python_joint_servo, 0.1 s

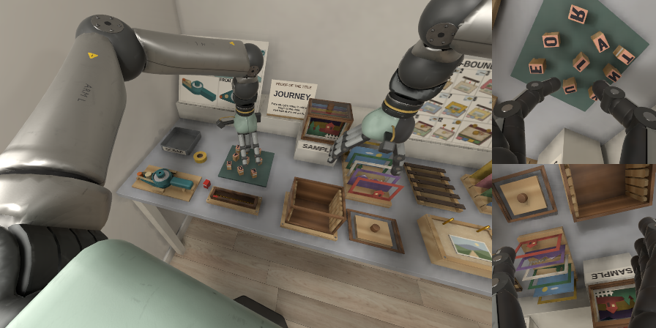R joints 121 20 -108 90 -84 29 67, 550 -104 259, 0 0 -100, 0 100 0, 126, tips 0 -75 145, 23 74 147, 0 74 147, -23 74 147. L joints 111 32 -121 82 -73 19 -4, 614 257 125, 1 2 -100, 79 61 2, 34, tips 0 30 145, 23 -103 129, 0 -22 146, -23 -103 129. Torso joints 691. Base. Camera 128 33 616, 61 27 -75, 41 -91 0
right.servo_j([2.120, 0.357, -1.885, 1.578, -1.463, 0.508, 1.167])
right.gripper.move(0.126)
right.move_thumb(0.000, -0.075, 0.145)
right.move_index(0.023, 0.074, 0.147)
right.move_middle(0.000, 0.074, 0.147)
right.move_ring(-0.023, 0.074, 0.147)
left.servo_j([1.930, 0.553, -2.107, 1.424, -1.282, 0.328, -0.077])
left.gripper.move(0.034)
left.move_thumb(0.000, 0.030, 0.145)
left.move_index(0.023, -0.103, 0.129)
left.move_middle(0.000, -0.022, 0.146)
left.move_ring(-0.023, -0.103, 0.129)
torso.move(0.691)
base.move(0.000, 0.000, 0.000)

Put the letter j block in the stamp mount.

right.servo_j([2.120, 0.356, -1.885, 1.577, -1.462, 0.508, 1.167])
left.servo_j([1.892, 0.550, -2.103, 1.400, -1.268, 0.302, 0.174])
left.gripper.move(0.018)
left.move_thumb(0.000, 0.020, 0.142)
left.move_index(0.023, -0.099, 0.133)
left.move_middle(0.000, -0.009, 0.141)
left.move_ring(-0.023, -0.099, 0.133)
